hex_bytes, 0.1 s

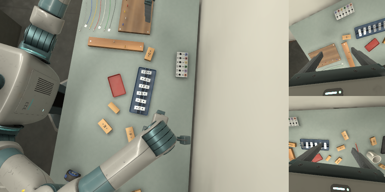R 42 694 -36, 0 100 0, -29 0 -96, 128. L 46 679 518, 1 100 0, -34 0 -94, 122. Base. Camera 1779, 1 99 16, 100 -1 0

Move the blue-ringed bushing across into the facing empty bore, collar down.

8008008008008008000008CE7FD87E7EE8398EC121800800800
